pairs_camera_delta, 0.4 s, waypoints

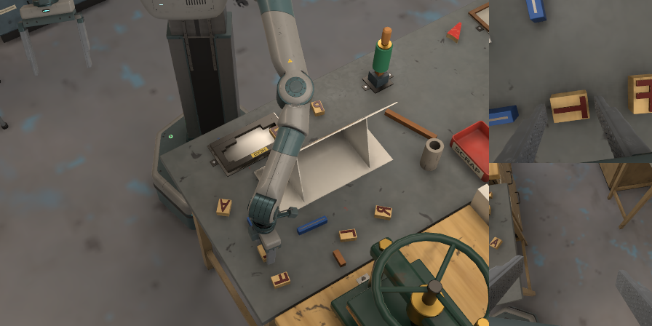R -479 -254 1718, 12 90 42, -99 16 -4, 128. L 64 262 1975, 5 54 84, 39 76 -52, 66. Base. Camera 2682, -5 -54 -84

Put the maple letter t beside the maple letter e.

R: position x=+0 y=+0 z=+0 rotation rx=+0.0 ry=-0.1 rz=+0.1 | L: position x=+0 y=+0 z=+0 rotation rx=+0.1 ry=+0.3 rz=+0.4 grip=-40 | base forward=+0 left=+0 turn_left=+0.0
